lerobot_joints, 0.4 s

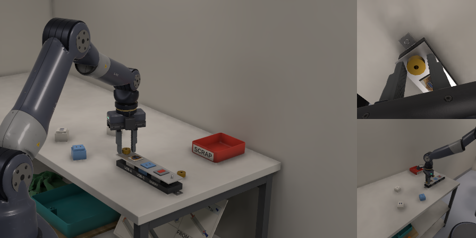R joints -29 51 65 0 64 -46, 543 269 57, 0 0 -100, 97 -25 0, 34. Torso joints 465. Base. Camera -328 -1209 772, 55 76 -34, 82 -58 3
{"j1.pos": -29.1, "j2.pos": 50.6, "j3.pos": 65.3, "j4.pos": 0.0, "j5.pos": 64.2, "j6.pos": -46.4, "grip.pos": 31, "t1.pos": 464.8, "forward.pos": 0.0, "left.pos": 0.0, "turn_left.pos": 0.0}

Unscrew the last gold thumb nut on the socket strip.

{"j1.pos": -29.0, "j2.pos": 50.6, "j3.pos": 65.2, "j4.pos": 0.0, "j5.pos": 64.4, "j6.pos": 5.1, "grip.pos": 31, "t1.pos": 464.8, "forward.pos": 0.0, "left.pos": 0.0, "turn_left.pos": 0.0}
